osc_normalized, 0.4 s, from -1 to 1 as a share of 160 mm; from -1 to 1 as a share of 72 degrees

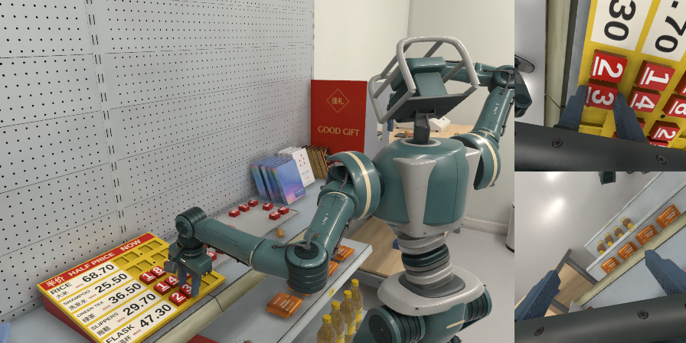R 347 -231 1262, 0 0 -100, 0 100 0, 110. L 135 639 965, 23 7 -97, 83 50 23, 35. Base. Camera -777 798 1561, 89 -35 -30, -38 -92 -4

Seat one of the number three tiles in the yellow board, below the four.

[0.000, 0.000, 0.000, 0.000, 0.000, 0.000, -1.00, 0.022, 0.000, -0.039, 0.013, 0.066, 0.008, 0.55, 0.000, 0.000, 0.000]
